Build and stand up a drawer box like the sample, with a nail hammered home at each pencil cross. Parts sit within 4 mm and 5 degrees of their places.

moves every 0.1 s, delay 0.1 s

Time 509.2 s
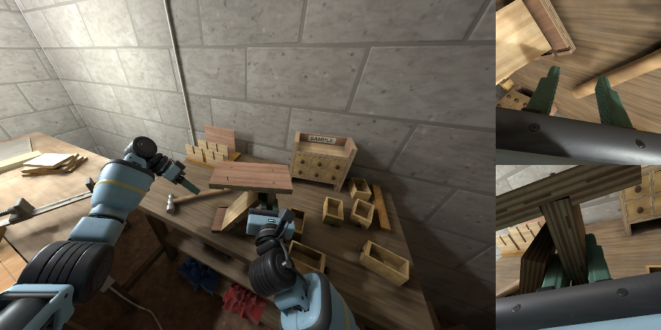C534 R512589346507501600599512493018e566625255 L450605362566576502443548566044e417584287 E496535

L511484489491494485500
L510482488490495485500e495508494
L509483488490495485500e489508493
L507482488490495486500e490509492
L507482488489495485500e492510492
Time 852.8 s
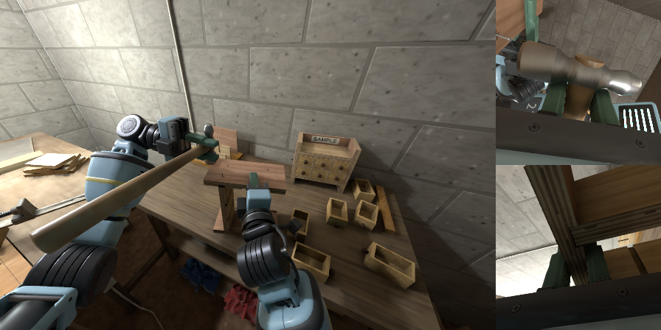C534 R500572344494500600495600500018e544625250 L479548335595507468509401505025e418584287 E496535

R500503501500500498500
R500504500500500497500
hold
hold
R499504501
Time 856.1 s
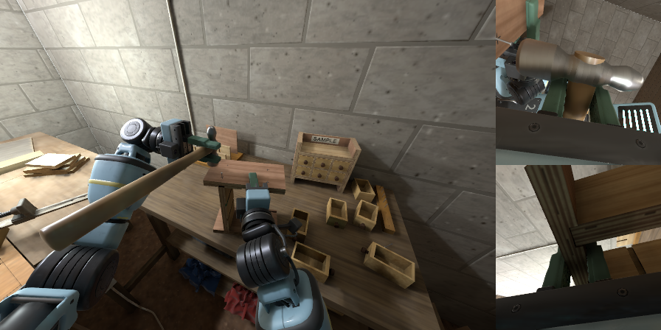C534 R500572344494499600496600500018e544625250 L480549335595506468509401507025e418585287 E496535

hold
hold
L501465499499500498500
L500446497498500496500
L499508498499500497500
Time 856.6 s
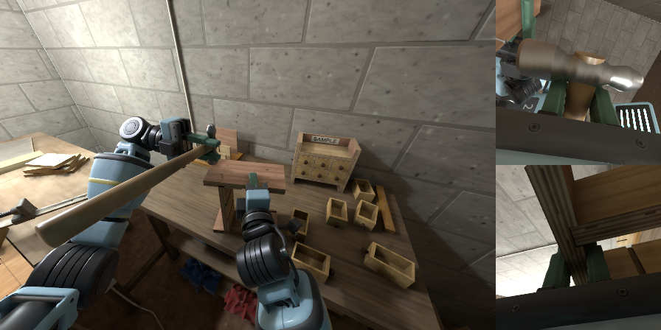C534 R500572344494500600496600500018e544625250 L480539335595503468505400508025e419579290 E496535

L498595502e497552472
L498567502
L499454499
L503419500
L502497499e498497500
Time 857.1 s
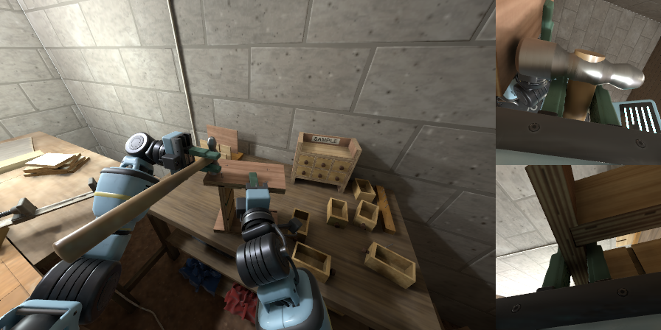C534 R500572344494500600497600500018e544625250 L480543334595500468503400508025e420582289 E496535

L499590502e496544475
L497546502
L499435500
L503428500
L502519499
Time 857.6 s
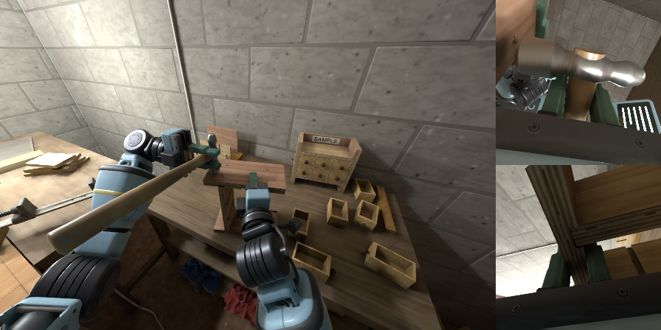C534 R500572344494500600497600500018e544625250 L480540334595501468503400508025e420581289 E496535

L498593502e497548473
L497526502e497514492
L501421501e499456523
L503441500
L501543499
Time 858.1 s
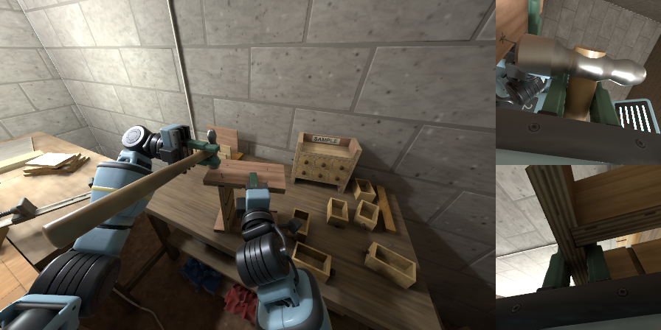C534 R500572344494500600497600500018e544625250 L480538334595501468504400508024e419581289 E496535

L497590502
L498501502
L502415501e499452525
L503456499
L500565500
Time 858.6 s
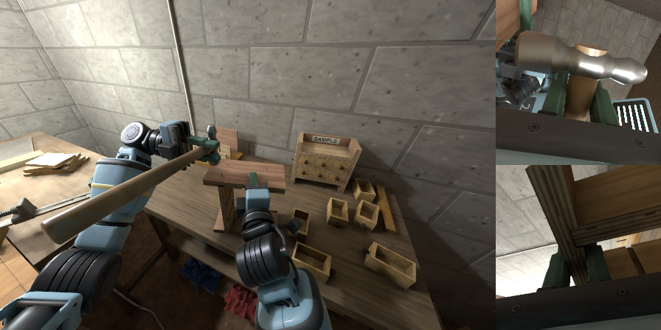C534 R500572344494500600497600500018e544625250 L480537334595500468503400507024e419582289 E496535

L497579503
L498475501
L503417500e499453524
L502484498e496490504
L499585501e496542476
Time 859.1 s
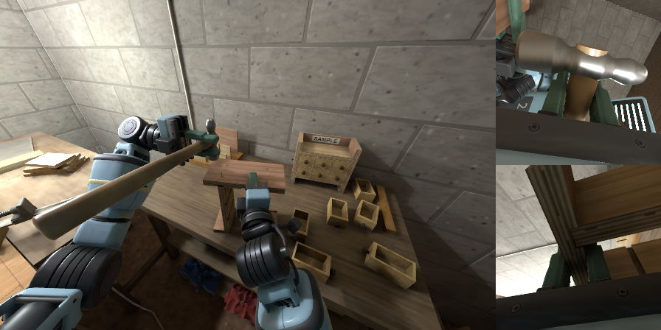C534 R500572344494500600497600500018e544625250 L480538334595501468503400507024e419583288 E496535

L497566502
L499476500
L503462502
L501475500
L499496500
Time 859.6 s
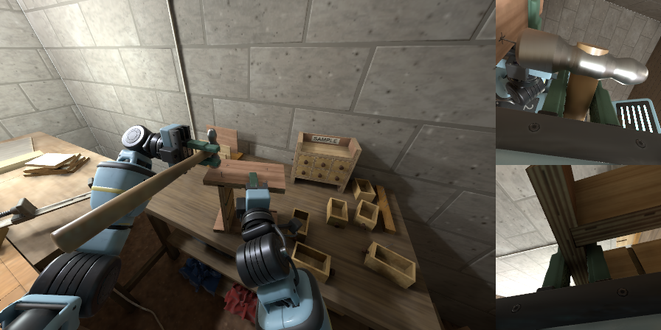C534 R500572344494500600497600500018e544625250 L480549334595501468504400508024e419587286 E496535

hold
hold
hold
R500502501499500501500
R499500501500500504500
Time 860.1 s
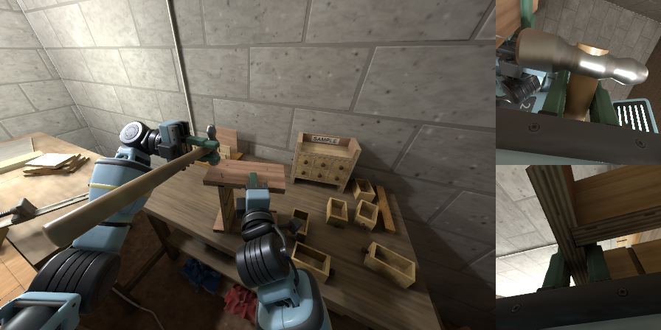C534 R500572344494500600497600500018e544625250 L480548334595501468504400509024e419587286 E496535

R499500501500500504500
R499500501
hold
hold
R500501501500500500500
R500502501500500499500
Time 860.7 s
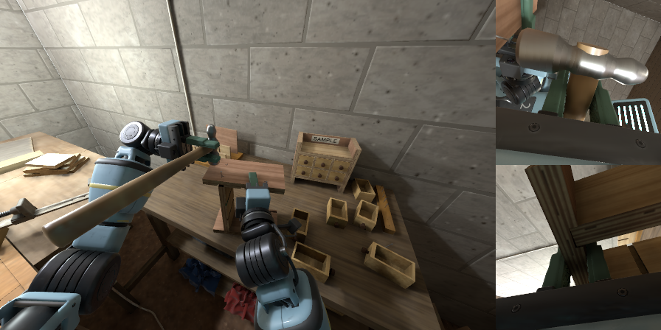C534 R500572344494500600494600500018e543625250 L480548334595501468504400509024e419587286 E496535

R500503501499500498500
R499504501499500497500
hold
R500505501499500497500
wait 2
R499503501499500499500
R499502501499500500500
R500502501
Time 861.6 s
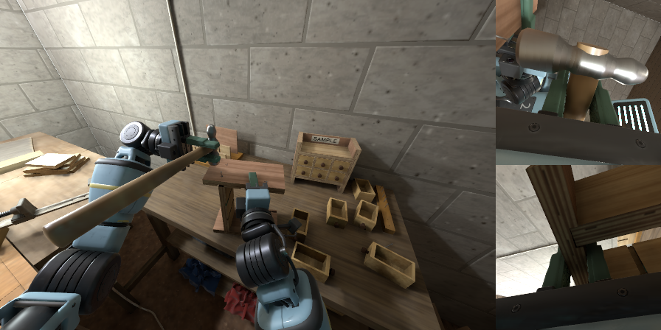C534 R500572344494499600495600500018e544625250 L480548334595501468504400509024e419587286 E496535

R501502500
hold
R501502501499500500500
hold
R500503501499500499500
R500504501499500498500
R500504501499500497500
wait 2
R500502501499500500500
R500500501499500503500
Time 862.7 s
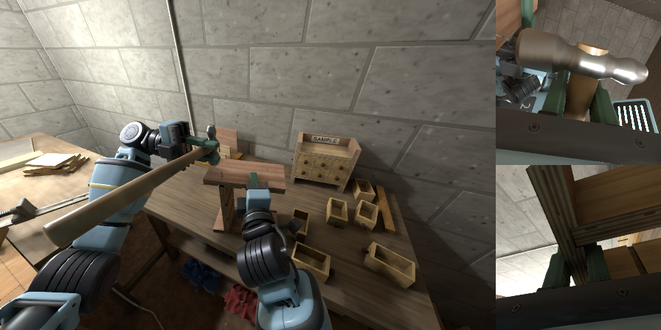C534 R500572344494499600495600500018e544625250 L480548334595501468504400509024e419587286 E496535

hold
R500500500500500503500
R500500500
hold
hold
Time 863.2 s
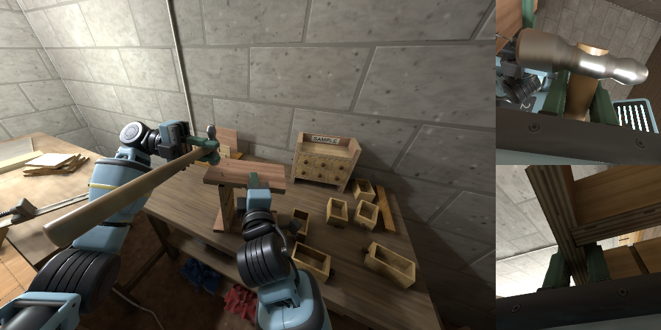C534 R500572344494500600493600500018e543625250 L480548334595501468504400509024e419587286 E496535

R500501501500500500500
R500501501500500499500
R500502501500500499500
R500502501500500499500
hold
R500502501499500499500
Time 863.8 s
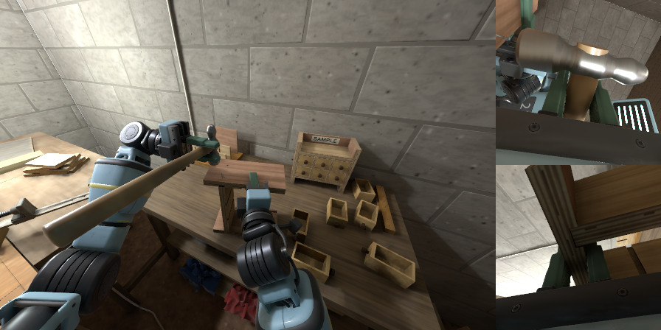C534 R500572344494500600496600500018e544625250 L480548334595501468504400509024e419587286 E496535

hold
hold
L509460495
L516436491501500500500
L513499492502500501500e502504498
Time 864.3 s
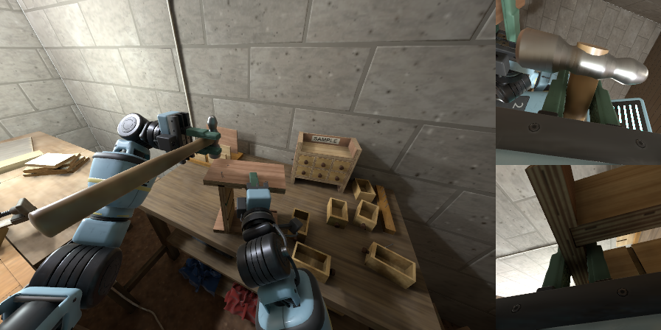C534 R500572344494500600496600500018e544625250 L483534332595501468504400508024e421580290 E496535

L504593500500499500500e497552471
R498502501 L498566503e498537479
L499455500e501476513
L502421500
L502496498
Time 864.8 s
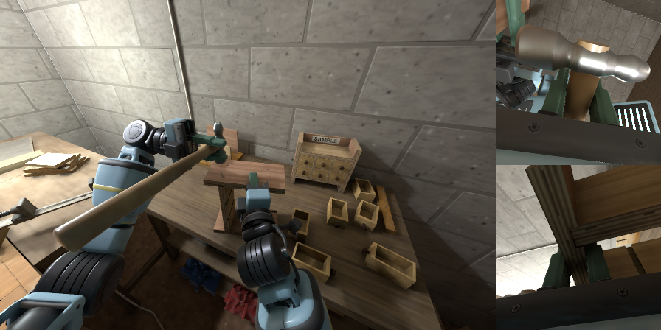C534 R500572344494500600496600500018e544625250 L484536332595501469503400507024e421582289 E496535

L499589501
L497563502
R499502501 L499478500e497488507
L503465503
L501477500
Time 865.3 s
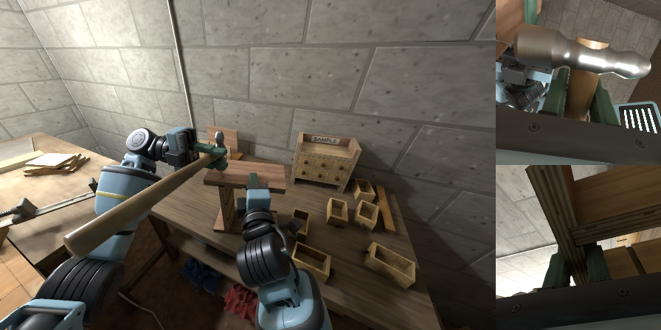C534 R500572344494500600496600500018e544625250 L484547332595501469503400507024e420588286 E496535

hold
hold
hold
hold
R500501501500500501500
R500500501500500503500
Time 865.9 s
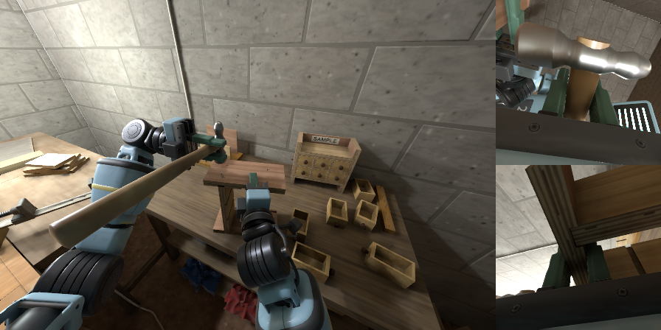C534 R500572344494500600496600500018e544625250 L484546332595501469504400508024e420588286 E496535

R501500501
hold
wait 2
R501501501500500501500
R501502501500500499500
R500503501500500498500
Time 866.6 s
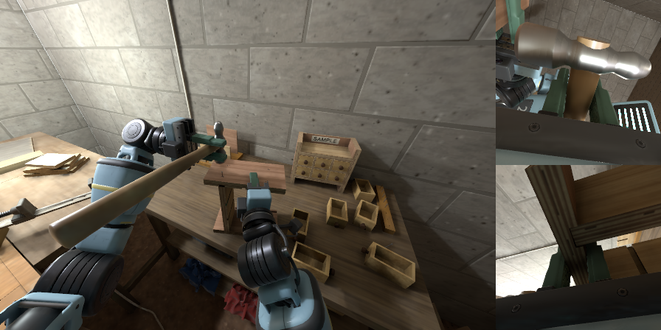C534 R500572344494500600495600500018e544625250 L484546332595501469504400508024e420588286 E496535

R500503501
R500503501499500498500
hold
hold
L490487501499500499500
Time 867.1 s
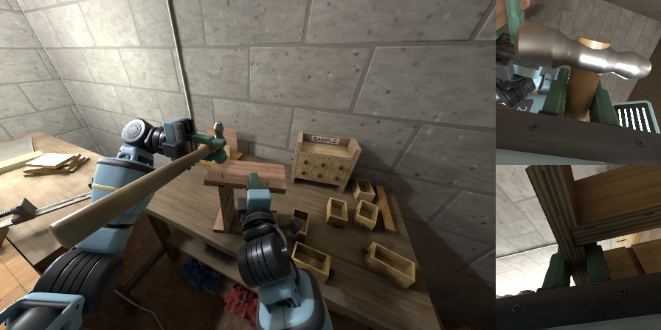C534 R500572344494500600496600500018e544625250 L484546332595501469504400508024e420588286 E496535

L482473501499501498500
L486464501
L496474500
L500535501
L500602502e497554469
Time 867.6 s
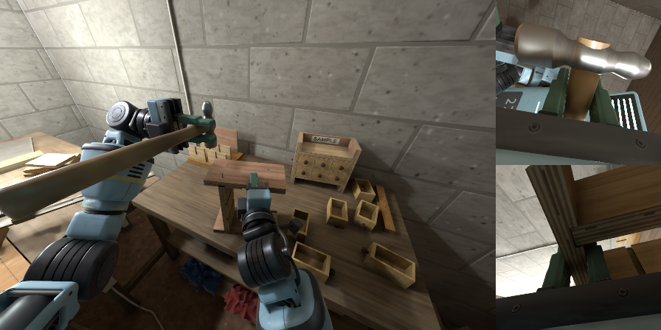C534 R500572344494500600496600500018e544625250 L479535332595499468502400508024e419585287 E496535

L499565502499500499500
L499455500
L503417501
L502496499
L499591501e496545472
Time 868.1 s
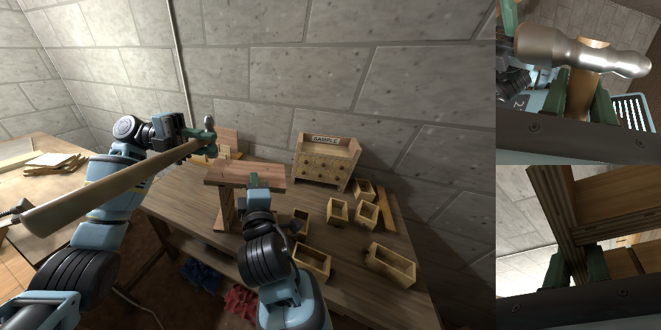C534 R500572344494500600497600500018e544625250 L479538332595499468501400507024e419586287 E496535

L497547502
L499434500
L504427500
L502519499
L498593502e497548471
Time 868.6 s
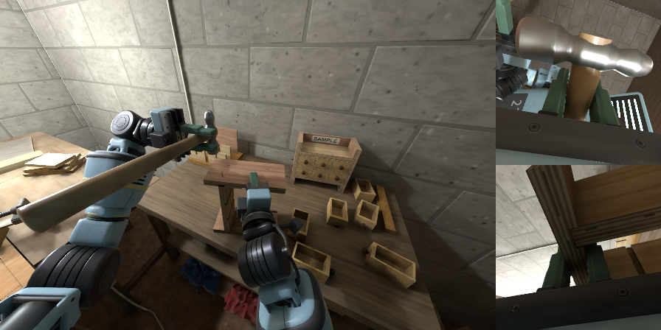C534 R500572344494500600497600500018e544625250 L479540332595500468503400507024e419588286 E496535

L497525502e497514491
L500419501e499456525
L503440500
L501543499
L498590502
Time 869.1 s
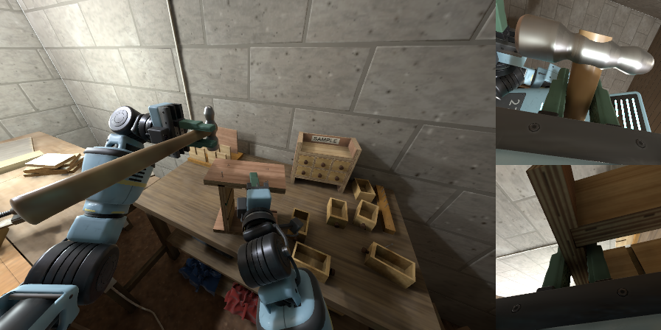C534 R500572344494500600497600500018e544625250 L479542332595500468503400507024e418589285 E496535

L498501501
R500502501500500500500 L502414501e499451527
L502455500e497475513
L500565500e497533479
L497581502
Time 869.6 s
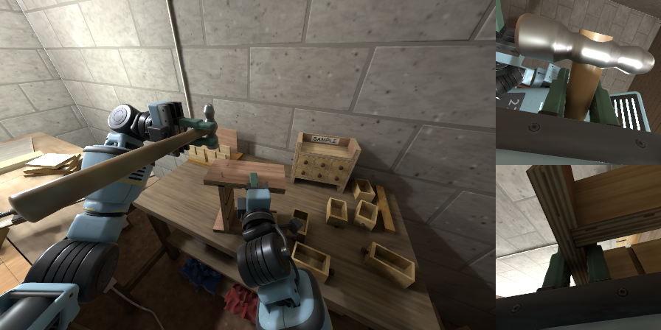C534 R500572344494500600497600500018e544626250 L479545332595500468503400507024e418591284 E496534

L498477500
L503414500
L503475499
L500582501e496540475
L497574502e496537477
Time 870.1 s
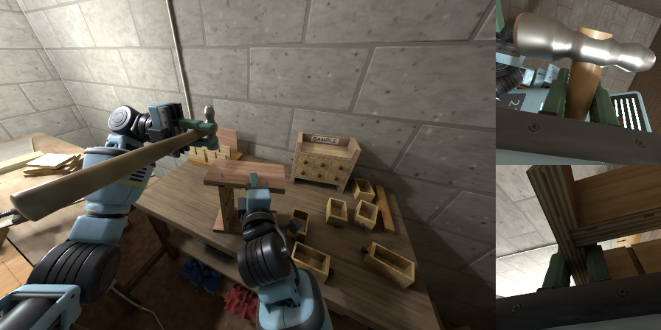C534 R500572344494500600497600500018e544626250 L479548332595499468502400508024e418593283 E496534

L498486500e498494503
L503460501
R502503500 L502474499
hold
hold
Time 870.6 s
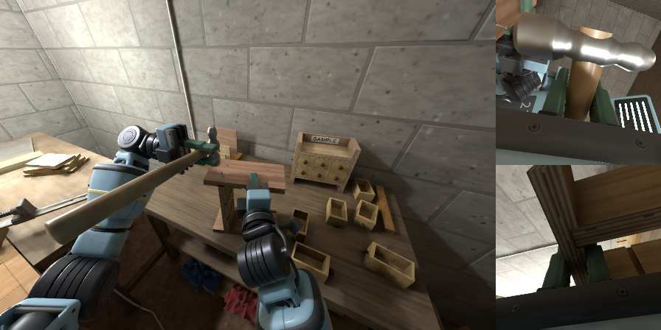C534 R500572344494500600496600500018e544625250 L479548332595499468502400508024e418589284 E496535

hold
hold
L500488500
L499477500501499501500
L497473499505497503500
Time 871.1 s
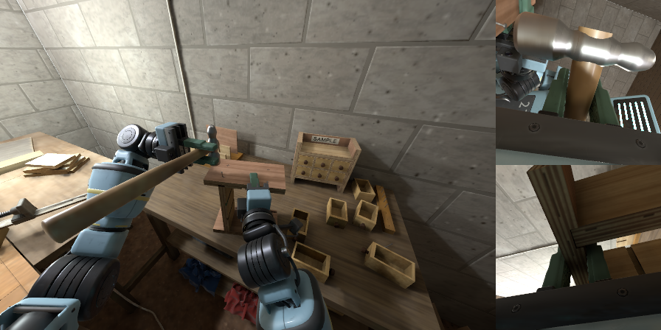C534 R500572344494500600496600500018e544625250 L479545332595499468502400509024e418587286 E496535

L494476499510496505500
L491483499513494506500
L490490498515493507500
L490494498515493508500
L490493498515493508500
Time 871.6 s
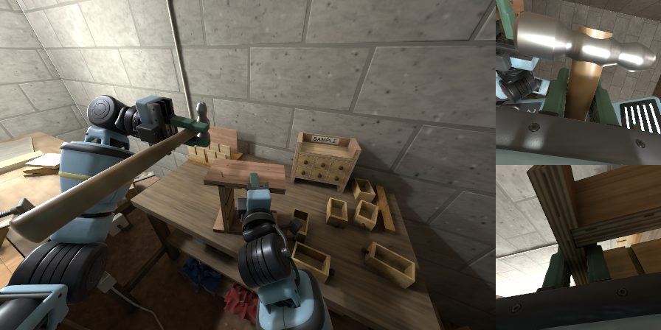C534 R500572344494500600496600500018e544625250 L475536331597515480513402488024e412580287 E496535

L490493499515493508500
L489493499516493508500
L489492499516493508500
L489492499515493508500
L489492499515493508500
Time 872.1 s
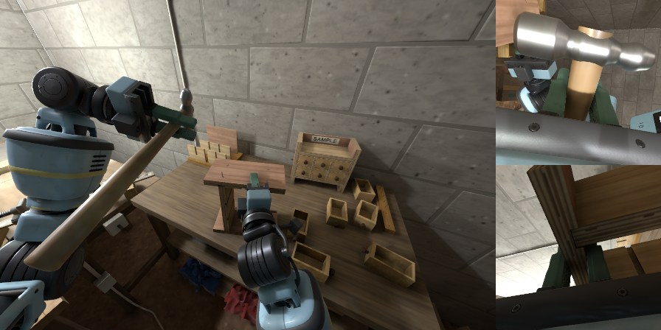C534 R500572344494500600496600500018e544625250 L469532330594533500530412463024e404575287 E496535

L488492499515493508500
L488491499516493508500
L488492499515493508500
L488492499515493508500
L488491499515493508500
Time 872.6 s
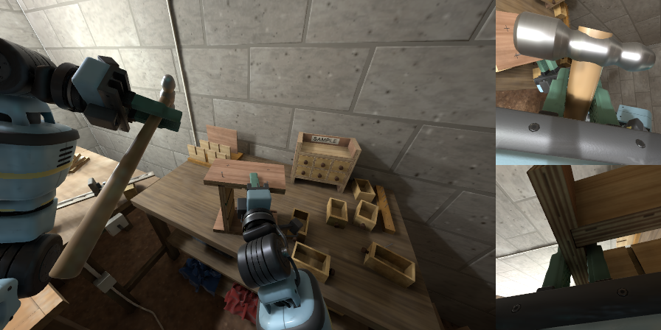C534 R500572344494500600496600500018e544625250 L463528329587544523549431446024e397571285 E496535

L488490499515493508500
L488491499515493508500
L488491499516493508500
L488490499515493508500
L488490499515493509500
